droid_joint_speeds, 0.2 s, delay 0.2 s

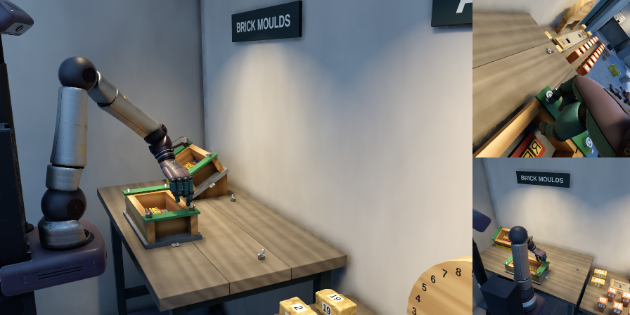R joints -25 13 4 113 -40 70 122, 425 68 119, 0 0 -100, 28 -96 0, 22, tips 15 21 125, 16 72 126, 6 44 74, -10 40 66, -21 39 60. Torso joints 614. Base. Camera -68 -1269 575, 45 87 -22, 89 -46 -2

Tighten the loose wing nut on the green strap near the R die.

[0.38, -0.03, -0.26, -0.06, -0.11, -0.32, -0.56, 0.76, 0.000, -0.016, 0.000, -0.011, 0.042, 0.006, 0.000, 0.000, 0.000, 0.000, 0.000, 0.000, 0.000, 0.000, 0.000, 0.000, 0.000, 0.000, 0.00]
